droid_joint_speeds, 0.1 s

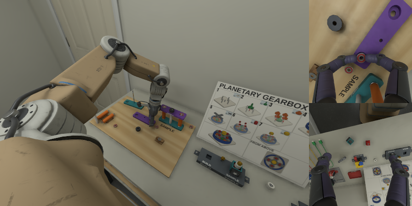R joints 145 29 -110 108 -84 46 74, 337 -231 308, 0 0 -100, 0 100 0, 126, tips 0 -74 146, 0 74 147. L joints 107 43 -134 86 -68 13 1, 381 440 20, -14 11 -98, 63 78 0, 16, tips 0 18 130, 0 -15 131. Torso joints 466. Base. Head 48 39. Camera 82 65 547, 52 58 -63, 75 -67 0

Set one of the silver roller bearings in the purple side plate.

[0.00, 0.00, 0.00, 0.00, 0.00, 0.00, 0.00, 0.00, 0.000, 0.000, 0.000, 0.000, 0.000, 0.000, 0.00, 0.00, 0.00, 0.00, 0.00, 0.00, 0.00, 0.83, 0.000, 0.021, 0.000, 0.000, -0.030, 0.000, 0.000, 0.000, 0.000, 0.00, 0.00, 0.00]
